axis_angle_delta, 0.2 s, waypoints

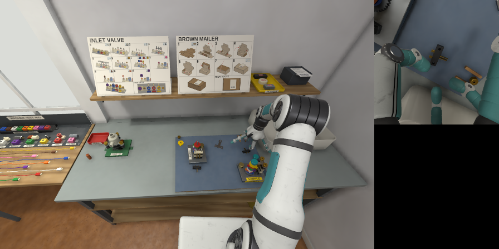R 616 -201 102, -2 3 -100, 96 -27 -2, 40, tips 0 -28 133, 113 -36 129, 16 23 133, -17 23 133, -112 -37 130. Base. Camera 25 187 857, 71 1 -71, 2 -100 0

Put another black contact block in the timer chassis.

position: 0.2 -0.3 -3.7; rotation: -0.06 -0.05 1.00 17.7; gripper: 4.0; thumb: 0.0 0.0 0.0; index: 0.0 -0.1 0.0; middle: 0.0 0.0 0.0; ring: 0.0 0.0 0.0; little: -0.2 0.0 -0.2
base: 0.0 0.0 0.0
